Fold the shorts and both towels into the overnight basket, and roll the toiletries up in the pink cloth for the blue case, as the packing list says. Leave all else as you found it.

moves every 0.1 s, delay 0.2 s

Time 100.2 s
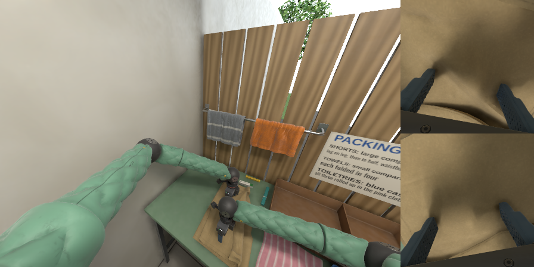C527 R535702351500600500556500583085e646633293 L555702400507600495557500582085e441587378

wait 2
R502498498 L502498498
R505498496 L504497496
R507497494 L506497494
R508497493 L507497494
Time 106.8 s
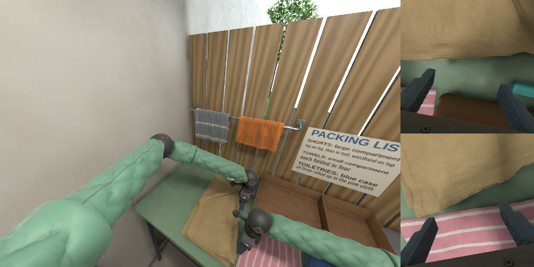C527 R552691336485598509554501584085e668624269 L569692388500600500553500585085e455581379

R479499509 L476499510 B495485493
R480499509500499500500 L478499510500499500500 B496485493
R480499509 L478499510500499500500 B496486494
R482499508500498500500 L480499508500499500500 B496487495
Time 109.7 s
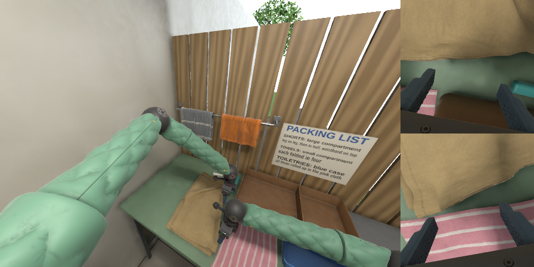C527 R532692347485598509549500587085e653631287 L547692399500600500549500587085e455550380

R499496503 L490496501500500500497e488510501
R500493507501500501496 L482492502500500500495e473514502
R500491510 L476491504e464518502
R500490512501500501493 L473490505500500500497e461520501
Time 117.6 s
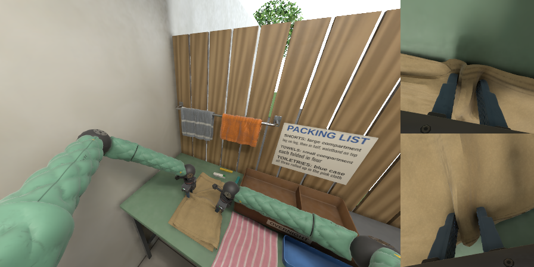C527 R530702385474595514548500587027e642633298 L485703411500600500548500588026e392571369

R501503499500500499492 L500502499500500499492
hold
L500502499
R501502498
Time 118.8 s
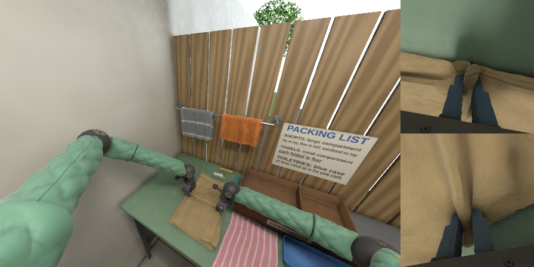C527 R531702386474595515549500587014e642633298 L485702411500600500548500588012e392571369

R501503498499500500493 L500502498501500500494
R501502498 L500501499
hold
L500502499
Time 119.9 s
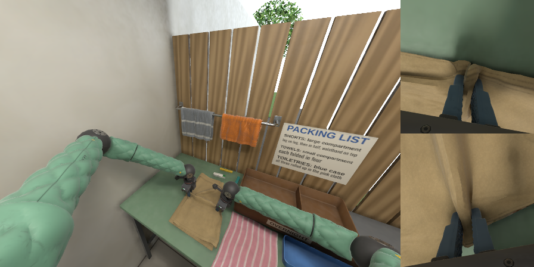C527 R531702386474595514549500587013e642633298 L485702411500600500548500588011e391571369

R502478500 L502477501
R502475500 L502474501
R503475501 L502474501500500501500e506491503
R503475501500500499500 L503475501e506491503
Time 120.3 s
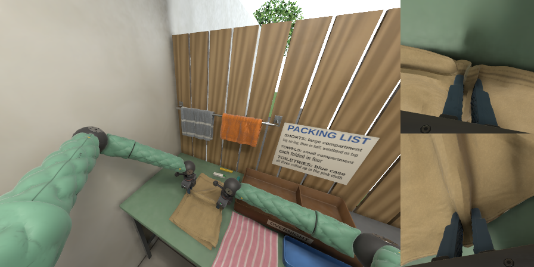C527 R531695385474596514549500587013e643631298 L485694411501600500549500587011e390568368

R504474502 L504474503e506491503
R505474503 L503474503e504493502
R506471504 L505471504e505490503
R507471503 L507471504
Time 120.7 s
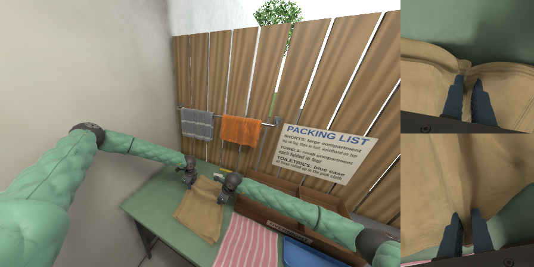C527 R532686387475596514549500587013e645627300 L486685413500600500549500587011e388563368

R509470504 L509470504
R510468505 L510467504
R510469504 L510468504
R511468504 L510468504
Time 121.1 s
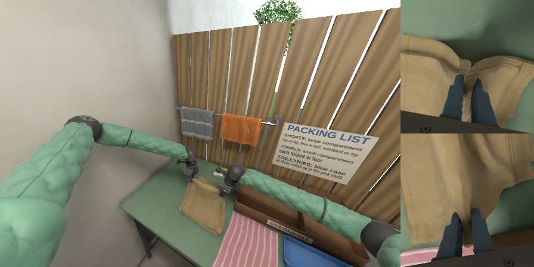C527 R535672389475596514549500587013e648621302 L489672415500600500549500587011e388556367

R512467504 L511467504e512489505
R511466503 L511465503e513486505
R512463503 L512462503
R512462502 L512462502
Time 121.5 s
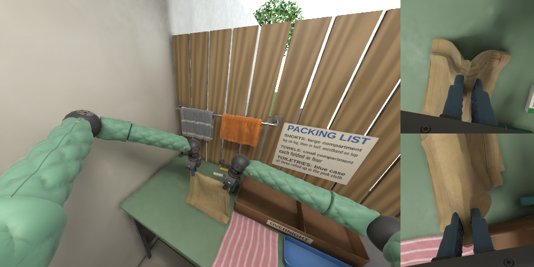C527 R540660391475596514549500587013e651615303 L494659417500600500549500587011e389551368

R511461502 L512461501
R512462500 L512463501
R515464500 L514464500e515488505
R517469499501500499500 L516469499e518489506
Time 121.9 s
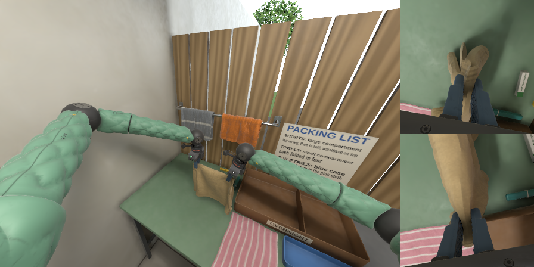C527 R544644393475596514549500587013e654607304 L498643418500600500549500587011e390543367

R519471499502500499500 L520470499502500499500e518491506
R523475496503500498500 L524475496504500498500e517495506
R529475494505500498500 L528474494505500497500e519492506
R533476491505500497500 L532476491505500497500
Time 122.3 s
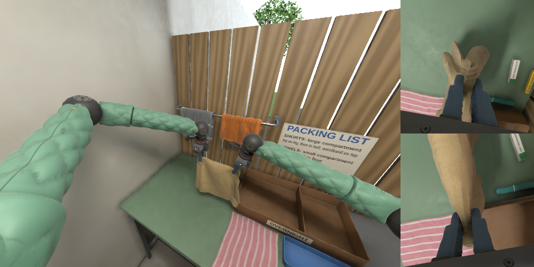C527 R551631393476596516549498587013e658600302 L506631418501600502549498587011e394537368

R537478489505500497500 L536477489505500497500
R537482489505500497500 L537482489505500497500
R538485490505500497500 L538485490505500497500
R536490491505500497500 L537490491505500497500e532497509
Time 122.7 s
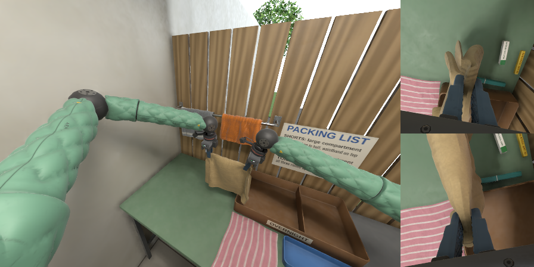C527 R566622389480595523548489587013e667594295 L520622415505599509549490587011e400532370

R536494492505500497500 L536494491506500497500
R535497492505500497500 L534497492506500497500
R535498492506500496500 L534498492506501496500
R535499492506500496500 L534498493506501496500
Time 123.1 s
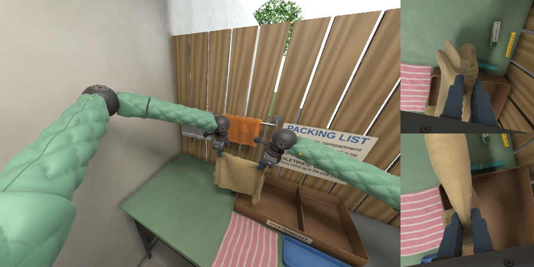C527 R581619386484594530548481586013e676591282 L535619412509598517548481586011e410528373

R534499493506500496500e514495473 L535499493506500496500e534503507
R534499494506500497500e513494474 L534499494506500497500
R534499495506500497500 L533499495506500497500
R531500496506500497500 L530500496506500496500
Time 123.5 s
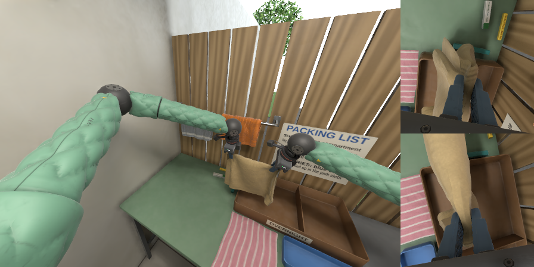C527 R596619384489592538546471584013e683588269 L551619410514596525547471584011e421528375

R529499497506500496500 L528500497506500496500
R526499499505500496500 L526500499506500497500
R524500500505500497500 L524500500505500497500
R522502502505500497500 L522502502505500497495
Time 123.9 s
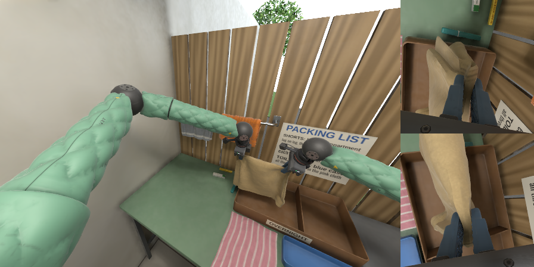C527 R610620383493588546545462581013e688586258 L564620409518593533546462581011e432528377

R520504504505500497500 L519504504505500497495e524509503
R519506505505501497500 L519507505505500497495e525511503
R517509506505500497500 L517509506505500497500e523514503
R516512507505500497500 L516512507505500497500e522516503
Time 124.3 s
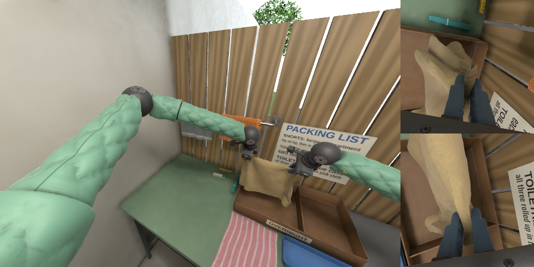C527 R619622384496585552543454578013e690585250 L573622410522589539544455578009e441530378

R515512508504500498500 L514512508505500497500
R513512507504500498500 L513512507504500498500
R511510506504500498500 L511511506504500498500
R507505503 L506505504
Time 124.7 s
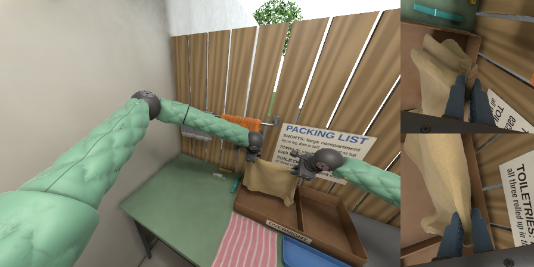C527 R627628388499582557541448575013e690587247 L581628414525586545542449575008e447534379

hold
R498498499
hold
hold
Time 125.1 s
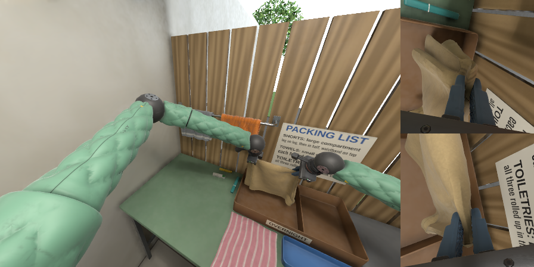C527 R629631389500580560541446573013e690588245 L583630415526584547541446573008e450537379

hold
R499498499 L498499500
R498497499
L497498499
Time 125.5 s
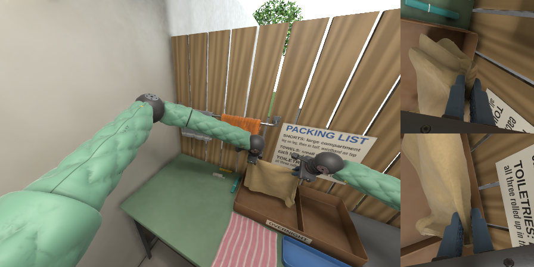C527 R629631390500580560540446573013e691588246 L583630415526584547541446573008e451537379

hold
R498498499
hold
hold
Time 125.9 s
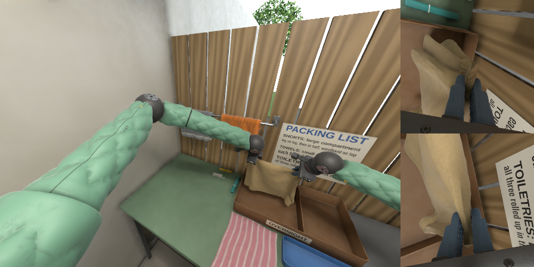C527 R629631390500580560540446573013e690588246 L583631415526584547541446573008e450537379

hold
hold
hold
hold
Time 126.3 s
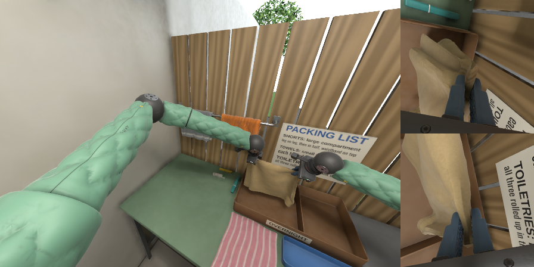C527 R629631390500580560540446573013e690588246 L583631415526584547541446573008e450537379

hold
hold
hold
hold
